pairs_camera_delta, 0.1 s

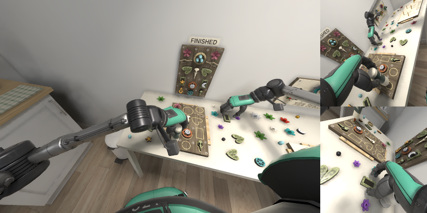R 390 46 602, -3 70 71, -96 -21 17, 42, tips 15 18 125, 24 75 125, 7 75 125, -10 41 66, -21 39 59. L 68 94 428, 14 61 78, -80 54 -28, 28, tips 15 -25 124, 24 -68 125, 6 -68 125, -10 -43 56, -22 -42 51. Base. Head -12 42. Camera 497, 1 -69 -72

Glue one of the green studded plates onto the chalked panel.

R: position x=+0 y=+0 z=+0 grip=+1 thumb thumb_x=+0 thumb_y=+0 thumb_z=+0 index index_x=+0 index_y=+0 index_z=+0 middle middle_x=+0 middle_y=+0 middle_z=+0 ring ring_x=+0 ring_y=+0 ring_z=+0 little little_x=+0 little_y=+0 little_z=-1 | L: position x=+0 y=-9 z=-9 grip=-15 thumb thumb_x=+0 thumb_y=-9 thumb_z=-2 index index_x=-1 index_y=+3 index_z=+0 middle middle_x=+0 middle_y=+4 middle_z=-1 ring ring_x=+0 ring_y=+0 ring_z=+0 little little_x=+1 little_y=+1 little_z=+1 | base forward=+0 left=+0 turn_left=+0.0 | head pan=+0.0 tilt=-0.1
